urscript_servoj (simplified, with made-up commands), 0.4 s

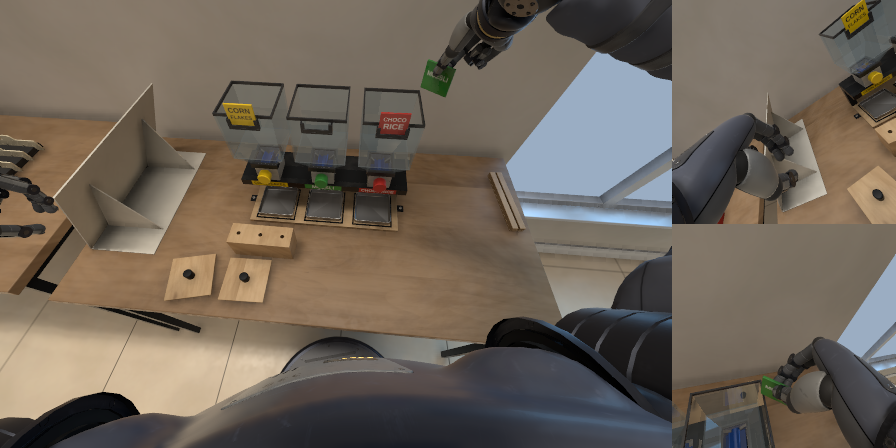R joints 108 61 -86 119 61 -92 111, 555 -275 1172, 36 24 -90, 65 -75 7, 0, tips 16 42 124, 21 55 125, 7 53 125, -10 43 56, -22 42 51. L joints 103 113 -91 133 83 -50 13, 400 411 1082, 25 -4 -97, -95 17 -26, 18, tips 15 -30 124, 23 -63 125, 6 -64 125, -10 -40 66, -21 -39 60. Torso joints 708. Base. Camera 118 -11 1405, 52 -8 -85, -16 -99 0
right: servoj([1.8764, 1.0610, -1.5049, 2.0750, 1.0576, -1.6107, 1.9333])
right: rq_move(255)
right: set_thumb([0.016, 0.042, 0.124])
right: set_index([0.021, 0.055, 0.125])
right: set_middle([0.007, 0.053, 0.125])
right: set_ring([-0.010, 0.043, 0.056])
right: set_little([-0.022, 0.042, 0.051])
left: servoj([1.7971, 1.9777, -1.5962, 2.3188, 1.4495, -0.8746, 0.2232])
left: rq_move(207)
left: set_thumb([0.015, -0.030, 0.124])
left: set_index([0.023, -0.063, 0.125])
left: set_middle([0.006, -0.064, 0.125])
left: set_ring([-0.010, -0.040, 0.066])
left: set_little([-0.021, -0.039, 0.060])
set_torso([0.708])
set_base([0.000, 0.000, 0.0000])

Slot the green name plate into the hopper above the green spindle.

right: servoj([1.8865, 0.9009, -1.4697, 2.0910, 1.1205, -1.5570, 1.9008])
right: set_thumb([0.023, 0.081, 0.101])
right: set_index([0.019, 0.036, 0.116])
right: set_middle([0.004, 0.035, 0.113])
right: set_ring([-0.011, 0.042, 0.056])
left: servoj([1.7951, 1.9784, -1.6011, 2.3186, 1.4464, -0.8691, 0.2227])
left: set_middle([0.006, -0.065, 0.125])
left: set_ring([-0.010, -0.040, 0.065])
left: set_little([-0.021, -0.039, 0.059])
set_torso([0.710])
